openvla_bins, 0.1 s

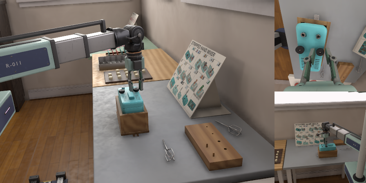R -5 -18 1181, 5 93 36, 95 -16 28, 31. Base. Camera 562, -5 -93 -36

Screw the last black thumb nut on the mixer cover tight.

128 128 128 128 127 128 38 128 128 128
